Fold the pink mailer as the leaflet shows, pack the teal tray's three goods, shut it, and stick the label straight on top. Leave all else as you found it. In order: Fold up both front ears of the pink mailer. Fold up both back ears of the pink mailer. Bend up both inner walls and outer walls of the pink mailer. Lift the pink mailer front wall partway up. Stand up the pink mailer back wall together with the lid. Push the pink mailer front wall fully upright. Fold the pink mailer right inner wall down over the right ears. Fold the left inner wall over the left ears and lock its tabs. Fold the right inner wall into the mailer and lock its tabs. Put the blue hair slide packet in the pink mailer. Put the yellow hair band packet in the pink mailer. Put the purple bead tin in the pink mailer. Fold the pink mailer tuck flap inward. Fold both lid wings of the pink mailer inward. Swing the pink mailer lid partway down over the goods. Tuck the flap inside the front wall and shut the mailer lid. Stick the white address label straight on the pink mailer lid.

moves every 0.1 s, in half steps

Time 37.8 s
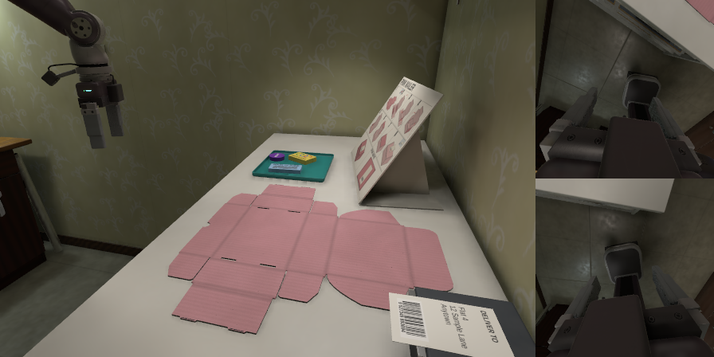C522 R394559351501600500504500400094e347456327 L408549431500600499503499400094e350457418

R498498500 L498498498
R498494500 L498494500
R498484498e500486500 L498484500e500486500
R498472498e500472500 L498470500e500470500
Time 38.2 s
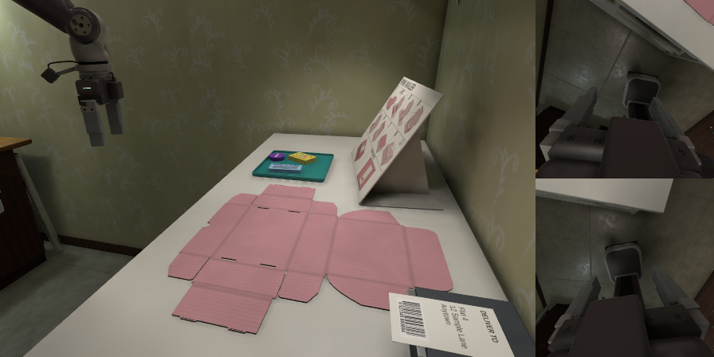C522 R394557351501600500504500400094e346455327 L408548432500600499503499400094e350456418

R498460498e500460500 L498458498e500460500
R498450500e496456498 L496450498e496456500
R498446500e494454498 L498446498e496456498
R498450500e498456498 L498450500e498458500
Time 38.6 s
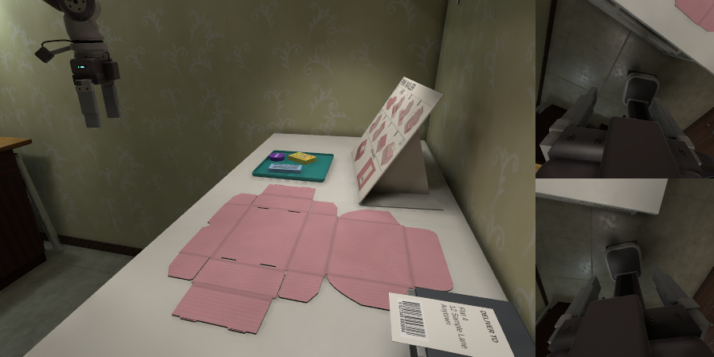C522 R394546351501600500504500400094e346446327 L408536431500600499503499400094e349447417

R498458498e500458500 L498456500e500460500
R498462498e502460500 L498460498e502458500
R498458498e500458500 L498458498e500458500
R496458498e500458500 L498460498e500460500
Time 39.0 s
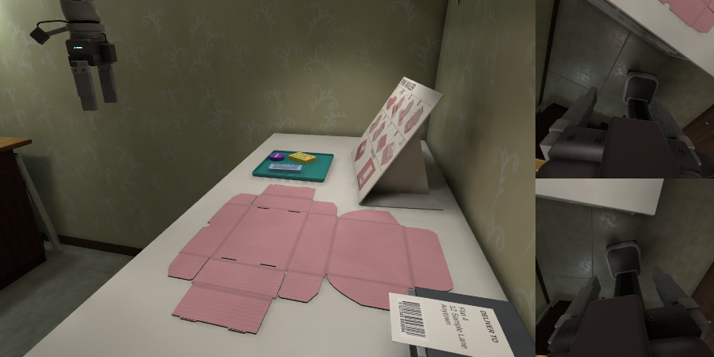C522 R394539351501600500504500400094e346437327 L408529431500600499503499400094e350438417

R496458500e500458500 L498456500e500460500
R498460500e500460500 L498458500e500458500
R498458500e500460500 L498458500e500458500
R498460498e500460500 L496460498e500460500
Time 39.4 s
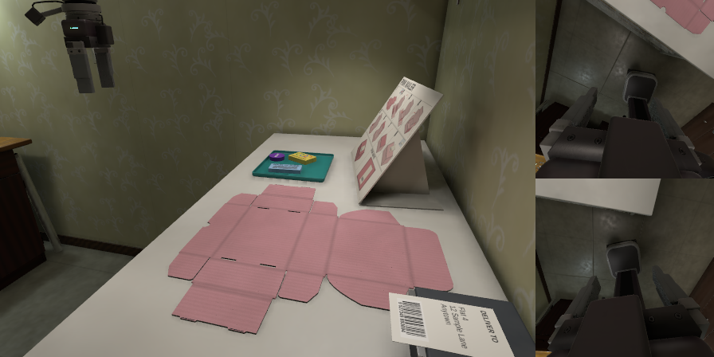C522 R394529351501600500504500400094e346428327 L409519432500600499503499400094e350429417

R498460498e500460500 L498460498e500460500
R498466498e504462502 L498466498e502462500
R498476500e506468504 L498476500e504468502
hold
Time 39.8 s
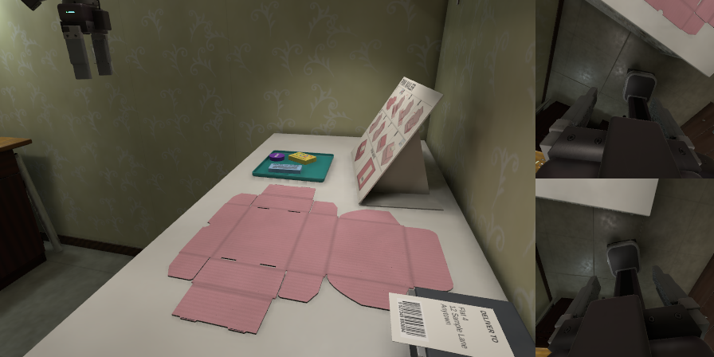C522 R394523351501600500504500400094e347420327 L409513431500600499503499400094e350422418

hold
hold
hold
L496496498
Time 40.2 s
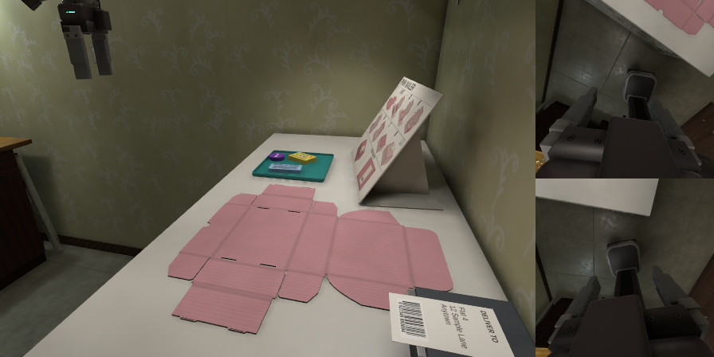C522 R394523351501600500504500400094e347420327 L409513432500600499503499400094e350421418

B501501500
R498498498 B504505497
B510511493
B518519488
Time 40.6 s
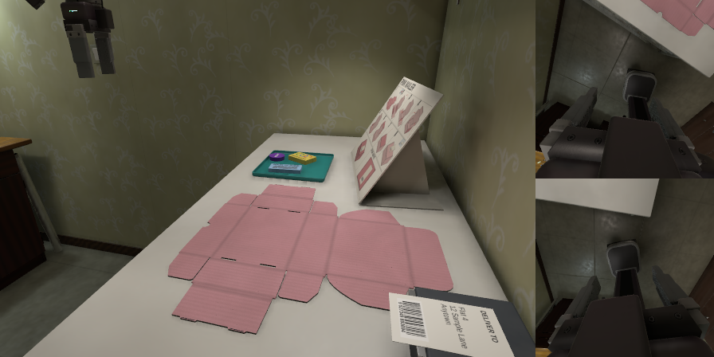C522 R395523352501600501503501400094e348420329 L411513432500600500502500400094e352421419

B525526484
B531532480
B536537477
B541542473
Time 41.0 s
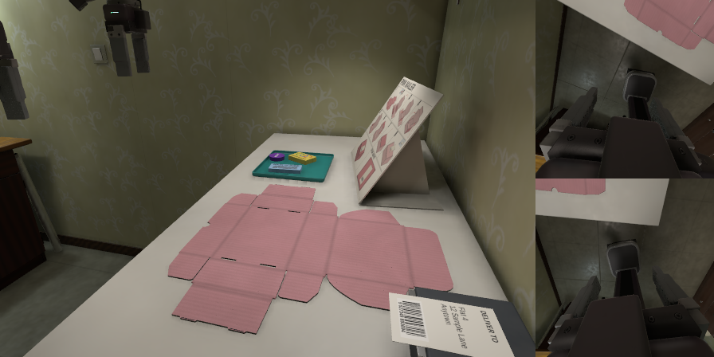C522 R406523360501600500498500400094e358420340 L426513440500600499497499400094e368421430

B544545470
B547548469
B549550468
B549550468
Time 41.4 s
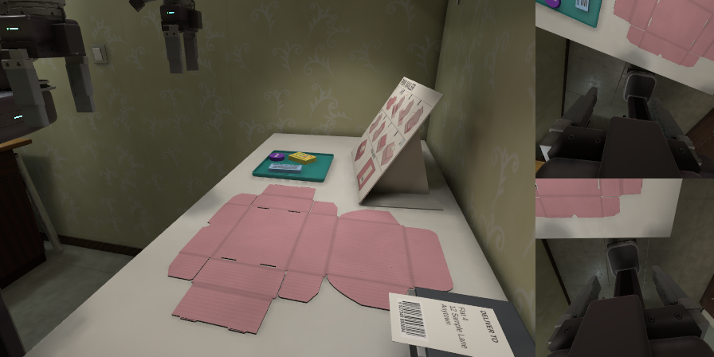C522 R428523373501600500488500401094e375420356 L456513450500600499487499401094e393421445

B549550468
B548549469
B545546471
R496498498 B541542473
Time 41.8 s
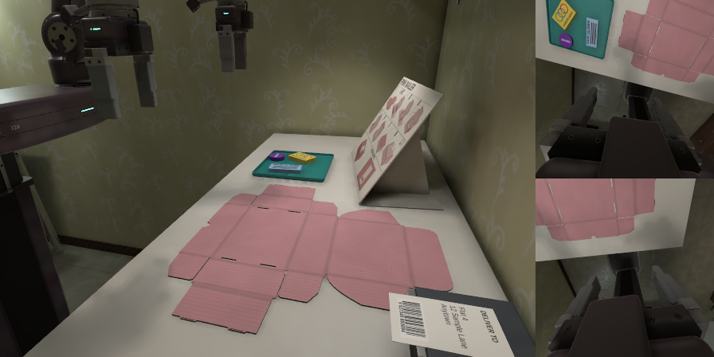C522 R448523383500600500479500402094e394420371 L483513458499600499478499403094e420421457

B537538476
B532533479
B525527483
B519521487
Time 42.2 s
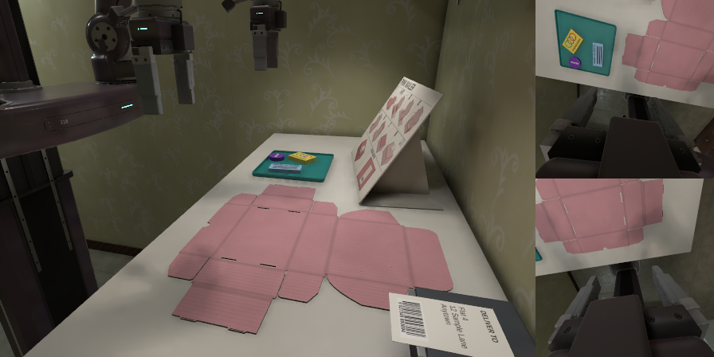C522 R460523388500600500473500404094e408420380 L499513460499600499472499404094e439421465

B513514491
hold
hold
hold
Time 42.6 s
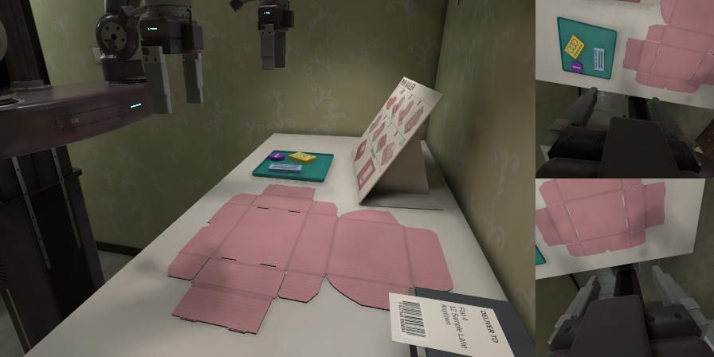C522 R463523389501600500472500404094e411420382 L503513461500600499471499404094e443421466

hold
hold
hold
hold
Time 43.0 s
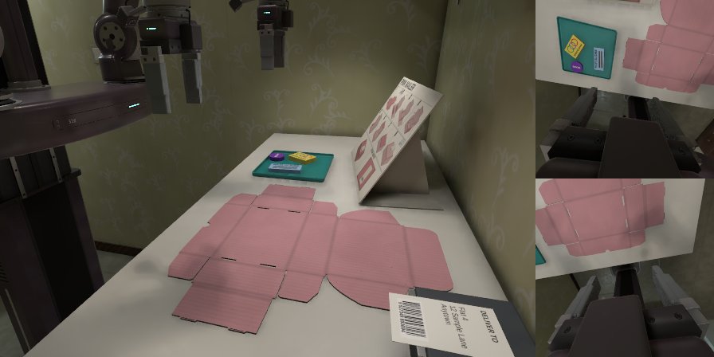C522 R464523389501600500472500404094e411420382 L503513461499600499471499404094e444421466

hold
hold
hold
hold
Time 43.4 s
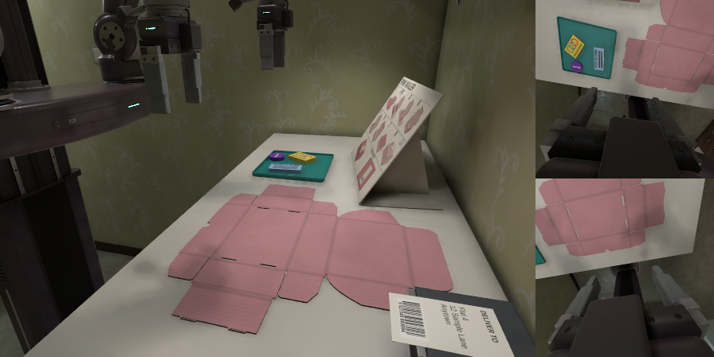C522 R463523389501600500472500404094e411420382 L503513461500600499471499404094e444421466

R497536482502500500486 L488542496498500500486
R493572466504500498471 L478584491496500500471
R492588456504500498500 L474602487496500502500
R490586456504500498486 L474600487496500502485
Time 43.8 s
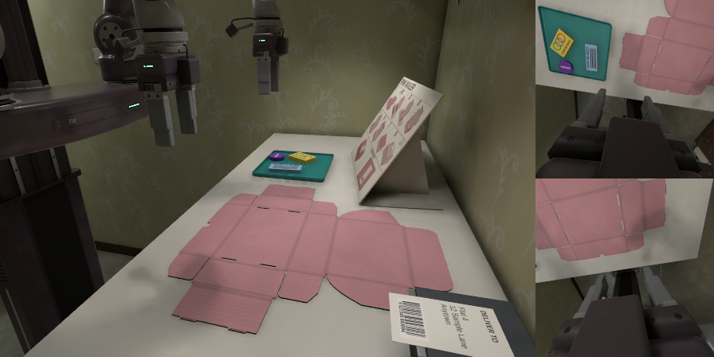C522 R463538382501600503472503404052e418424380 L500530459498600497471497404052e449425466

R488586455504502498500 L474600487496500500500
R488588455504502498485 L472602489496500500486
R490588456 L470602489496500500500
R490588458502500498485 L474600489496500500485
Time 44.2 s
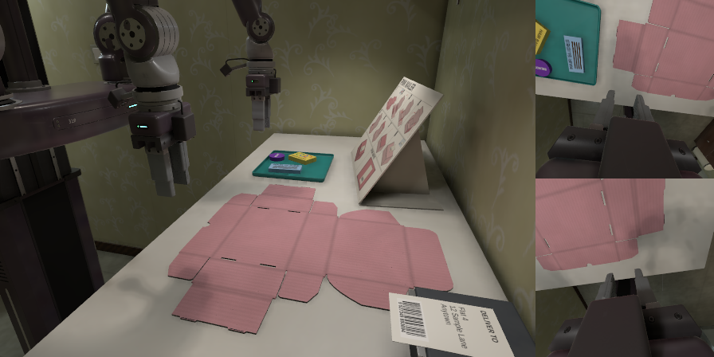C522 R461556373501600506471506404023e431434374 L494552457498600495471494404023e459434464

R490586458504500498500 L474600489496500500500
R490586456504500498487 L474600489496500500487
R490586456504500498500 L474600489496500500500
R490588458502500498494 L476600489496500500494
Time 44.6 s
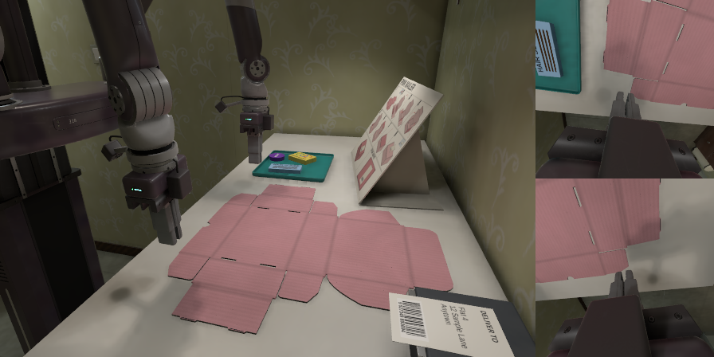C522 R460573365502600509471509405006e439449365 L490571455497600492471492405007e470448462

R493590470498500498500 L478600489500502498500
R495588482492500500500 L484596489506502496500
R496568492486500501500 L492572492510500494500
R498542496484500503500 L498542496512500494500
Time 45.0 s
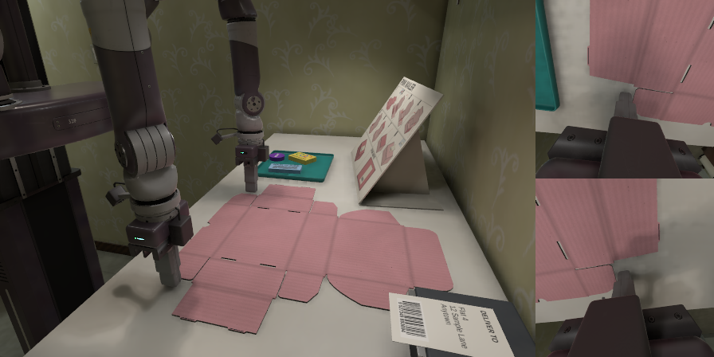C522 R459591360501600503471503404000e445465361 L487592453499600497471497404000e475465458

R498518500 L498518498508500494500
R498506502
hold
R498506502500500502500
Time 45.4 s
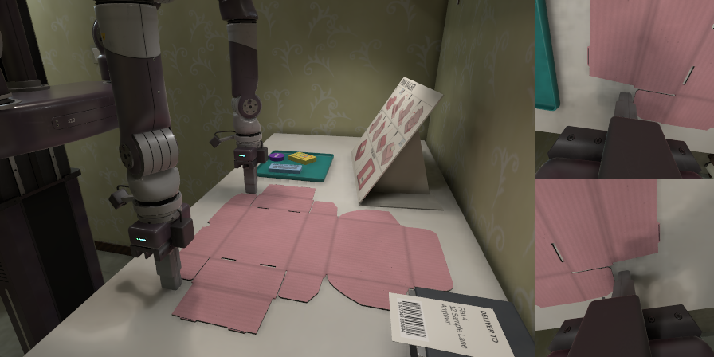C522 R459592360501600500471500404000e450466362 L487592453501600500471500404000e477466455

L498510500500500502500
hold
hold
R504504512 L496506490
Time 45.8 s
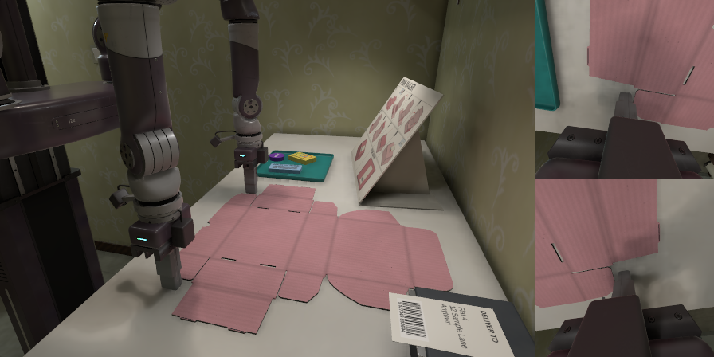C522 R459592360500600500471500404000e450466362 L487592453501600500471500404000e478466455

R507502520 L493502484
R507502518 L495502484
R506500508 L498498488
R504486504 L500486490
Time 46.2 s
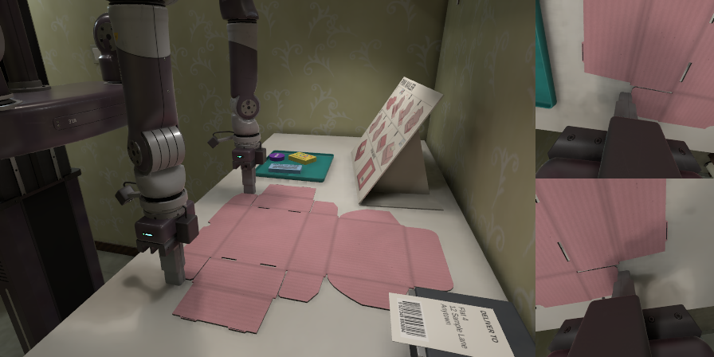C522 R460592363500600499471499404000e452465365 L486592451500600501471501404000e478465453

R504470506 L500468488
R504458512 L499456484
R505456520 L495456480
R509458526 L493458472
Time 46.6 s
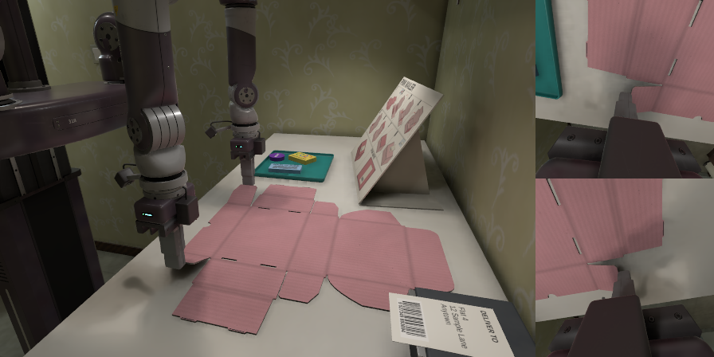C522 R461584365500600499471499404000e453458366 L485584449501600501471501404000e477458451

R511464528 L493464470
R508484512506498498500 L499484486494500502500
R500506490508498498500 L506506506492500504500
R497514478508500496500 L509514520492500504500
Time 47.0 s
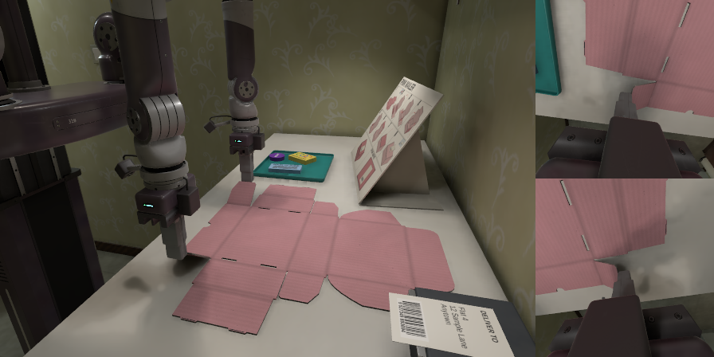C522 R461582366500600502471502404000e451455367 L485582448499600498471498404000e475455452

R493520476510500496500 L509520524490500504500
R493542478514500497500 L507540522486500503500
R491556484514500495500 L501556518486500503500
R492540492510500496500 L500538510490500502500
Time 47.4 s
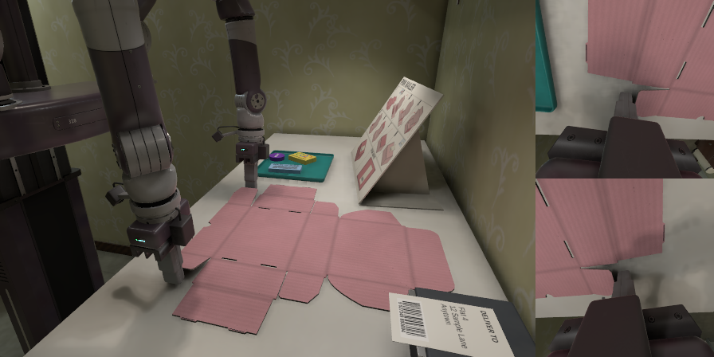C522 R460590361503599510471511405000e443465360 L487590452497599490471489405000e473465461

L498512504
hold
hold
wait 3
R496500500
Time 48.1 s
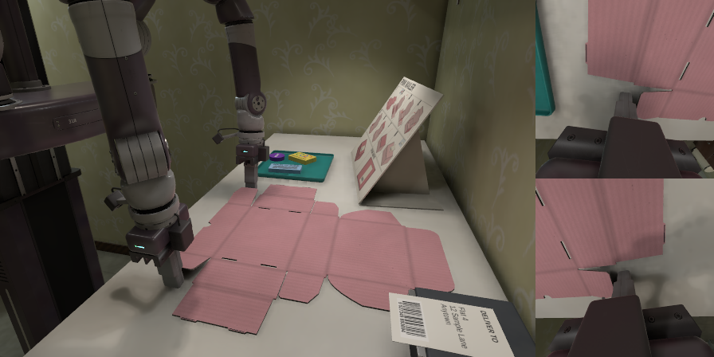C522 R460591361503599512471512405000e442467359 L487592453497599488471488405000e472467462

hold
hold
R498498502 L498498498
R502498510510502496500 L496498490490500504500
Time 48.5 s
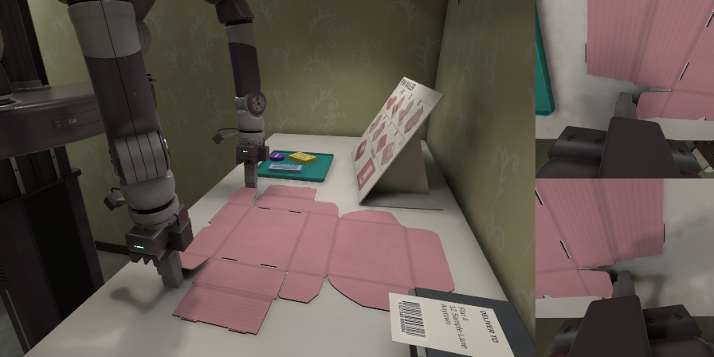C522 R460592361503599512471512405000e441467359 L487592452497599488471488405000e472467462

R505496518520502493500 L497496482480500507500
R507486520524500491500 L497486482476502507500
R505474520522500493500 L497476486480502505500
R507464522520500493500 L496480492488500504500
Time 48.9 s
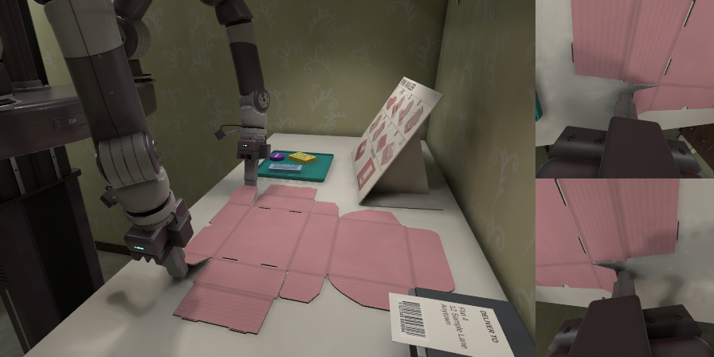C522 R461588365509595528472530409000e436468357 L486588449492596473471472409000e470467466

R507462528522500493500 L496492496
R510464540522502493500
R514466551522500493500
R518476561520500495500
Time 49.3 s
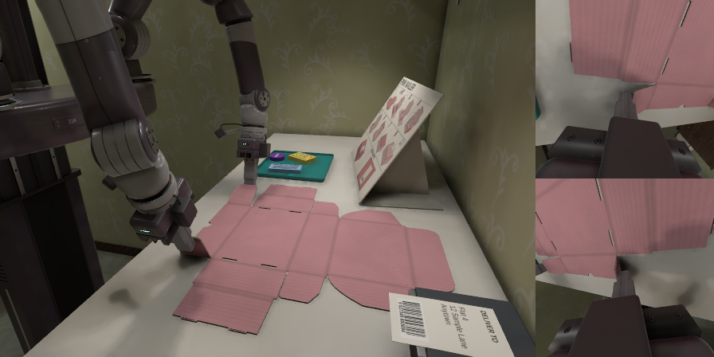C522 R464581374513589543474545415000e433465358 L486588448491596472472471409000e470467466

R519488565516500497500
R517510565
R516526561
R512536545
